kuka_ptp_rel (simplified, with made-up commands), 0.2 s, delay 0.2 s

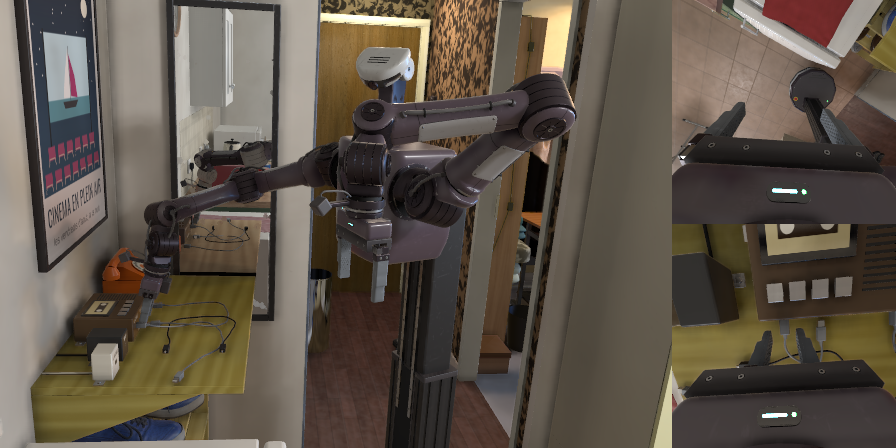R joints 61 50 -71 77 -70 -26 129, 576 -335 66, 23 -8 -97, -36 -93 0, 34. L joints 18 134 0 131 -73 45 131, 319 357 376, 0 0 -100, 0 -100 0, 110. Torso joints 938. Base. Camera 797 1174 732, -45 -86 -26, -89 45 5

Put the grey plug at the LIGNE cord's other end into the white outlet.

R: PTP_REL {A1 1.47, A2 0.50, A3 -2.63, A4 6.09, A5 1.40, A6 -0.04, A7 -4.29}
L: PTP_REL {A1 -0.12, A2 0.04, A3 0.08, A4 -0.08, A5 0.02, A6 0.03, A7 0.00}
